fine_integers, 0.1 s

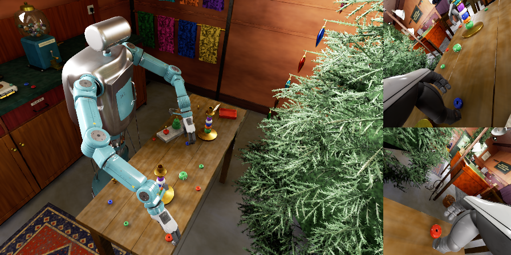R 573 -622 45, 0 0 -100, 82 -57 0, 58, tips 15 10 124, 24 83 126, 6 83 126. L 523 -43 44, 0 0 -100, -65 76 0, 54, tips 15 -12 124, 24 -81 125, 7 -81 125. Base. Camera 704 -1074 1010, -12 76 -64, 98 21 6
57335,-62171,4515,-27796,-14639,-81,5811,1514,1030,12445,2359,8335,12551,627,8348,12575,52304,-4299,4415,-10786,29489,43,5377,1492,-1230,12443,2427,-8084,12539,667,-8130,12538,0,0,0

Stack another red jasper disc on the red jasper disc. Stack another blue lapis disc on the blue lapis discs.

57431,-62169,4423,-27801,-14639,-75,5837,1523,994,12443,2356,8354,12551,624,8358,12574,52302,-4302,4404,-10787,29492,42,5426,1500,-1207,12442,2425,-8103,12540,661,-8179,12533,0,-4,1
